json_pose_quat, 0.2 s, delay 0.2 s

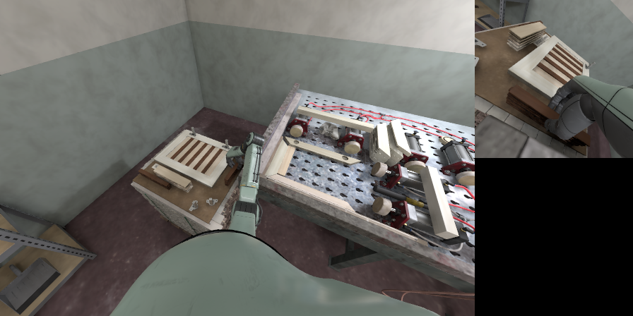R 663 -159 777, -8 -7 -99, 71 70 -11, 18, tips 20 37 148, 31 75 150, 8 75 150, -13 48 72. Base. Head -15 50. Camera 105 -20 1541, 62 -17 -77, -26 -97 0
{"arm": {"position": [0.663, -0.159, 0.777], "rotation": [0.021, -0.384, -0.922, 0.049], "gripper": 0.018, "thumb": [0.020, 0.037, 0.148], "index": [0.031, 0.075, 0.150], "middle": [0.008, 0.075, 0.150], "ring": [-0.013, 0.048, 0.072]}, "base": [0.000, 0.000, 0.000], "head": [-0.262, 0.874]}

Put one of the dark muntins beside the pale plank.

{"arm": {"position": [0.663, -0.160, 0.815], "gripper": 0.004, "thumb": [0.021, 0.053, 0.144], "index": [0.029, 0.066, 0.147], "middle": [0.008, 0.067, 0.147], "ring": [-0.013, 0.050, 0.069]}}
